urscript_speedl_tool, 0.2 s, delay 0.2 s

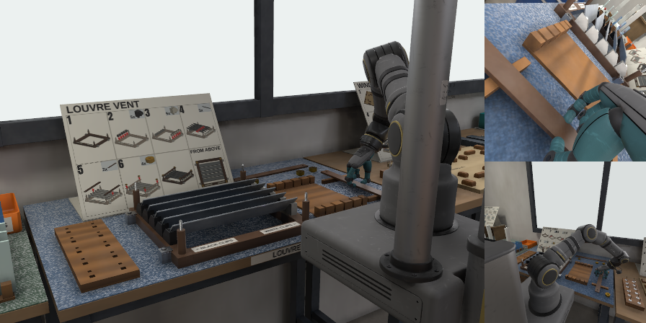R 322 412 1226, -1 100 -1, -88 -1 -47, 11, tips 15 22 90, 16 55 92, 5 37 54. Base. Camera 421, 0 26 96, 100 1 0

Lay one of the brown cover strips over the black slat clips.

speedl(in_tool([0.000, 0.001, -0.055, 0.00, 0.00, 0.00]), a=5)
rq_move(255)
set_thumb([0.000, 0.000, 0.000])
set_index([0.000, 0.000, 0.000])
set_middle([0.000, 0.000, 0.000])
set_base([0.000, 0.000, 0.00])
